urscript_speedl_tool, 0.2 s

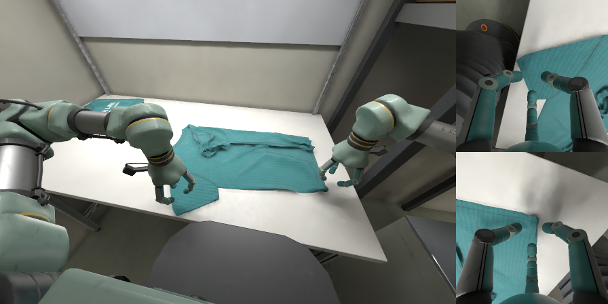R 358 424 314, 0 100 0, -44 0 -90, 40, tips 0 -28 147, 24 14 147, -24 14 147. L -157 410 250, 0 100 0, -60 -1 80, 36, tips 0 26 146, 23 -13 147, -23 -13 147. Base. Camera 499, 0 70 72, 100 0 0

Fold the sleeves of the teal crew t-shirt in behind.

speedl(in_tool([0.000, 0.006, 0.001, 0.00, 0.00, 0.00]), a=5) # right
rq_move(183) # right
set_thumb([0.000, 0.000, 0.000]) # right
set_index([0.000, 0.000, 0.000]) # right
set_middle([0.000, 0.000, 0.000]) # right
speedl(in_tool([0.016, -0.019, 0.011, -0.02, -0.02, -0.04]), a=5) # left
rq_move(191) # left
set_thumb([0.000, 0.000, 0.000]) # left
set_index([0.000, 0.000, 0.000]) # left
set_middle([0.000, 0.000, 0.000]) # left
set_base([0.000, 0.000, 0.00])
